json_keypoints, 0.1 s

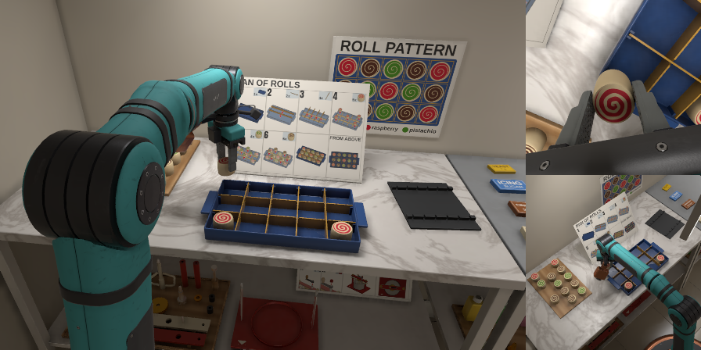R 724 -62 100, 1 0 -100, -75 -66 -1, 43. Base. Camera -149 -205 599, 85 4 -52, 6 -100 2
{"arm": {"points": [723.0, -61.9, 220.4, 747.2, -40.9, 100.6, 700.3, -82.4, 100.2]}, "base": [0.0, 0.0, 0.000]}

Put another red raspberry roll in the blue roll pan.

{"arm": {"points": [700.4, -82.7, 202.4, 722.9, -62.8, 82.4, 677.7, -103.4, 82.5]}, "base": [0.0, -0.1, 0.000]}
